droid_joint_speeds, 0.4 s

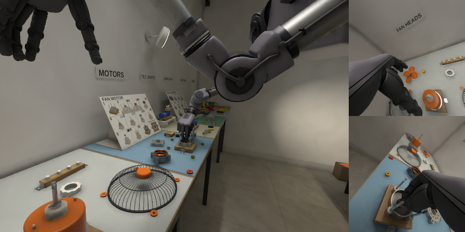R joints -30 53 106 83 -44 -61, 297 -403 61, 3 4 -100, 60 80 5, 0, tips 15 42 123, 21 55 125, 5 54 124, -11 40 65, -27 38 58. L joints 41 -20 98 -20 -101 -3, 603 157 395, 0 0 -100, -100 0 0, 96, tips 15 12 123, 26 -105 124, 5 -106 125, -16 -106 122, -40 -102 103. Torso joints 604. Base. Camera 422 463 360, -6 -98 -20, -100 5 5

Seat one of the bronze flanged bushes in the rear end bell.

[0.01, 0.03, -0.05, 0.10, -0.03, -0.14, 0.94, 0.000, 0.000, 0.000, 0.000, 0.000, 0.000, 0.000, 0.000, 0.000, 0.000, 0.000, 0.000, 0.000, 0.000, 0.000, 0.00, 0.00, 0.00, 0.00, 0.00, 0.00, 0.00, 0.000, 0.000, 0.000, 0.000, 0.000, 0.000, 0.000, 0.000, 0.000, 0.000, 0.000, 0.000, 0.000, 0.000, 0.000, 0.000, 0.000, 0.000, 0.000]
